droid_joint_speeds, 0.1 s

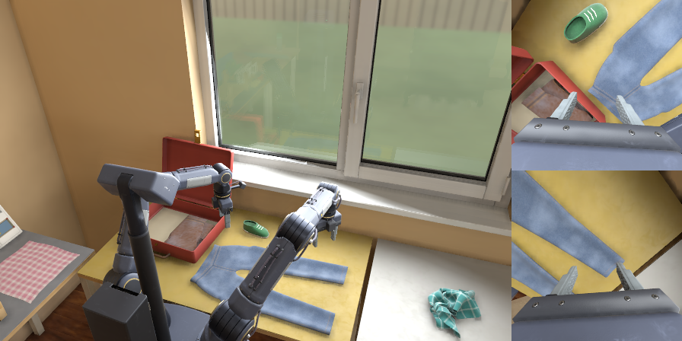R joints 12 36 6 62 -24 81 -52, 565 -353 154, 0 0 -100, 75 -66 -1, 73. L joints -16 42 10 70 -26 78 -14, 540 66 156, 0 1 -100, -72 -69 0, 73. Torso joints 418. Base. Camera -674 -630 1245, 78 35 -52, 39 -92 -3

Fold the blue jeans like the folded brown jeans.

[0.17, 0.25, 0.11, -0.25, -0.06, -0.03, -0.78, 0.38, 0.09, 0.16, 0.12, 0.01, -0.04, -0.13, -0.49, 0.38, -0.001, 0.000, 0.000, 0.00]
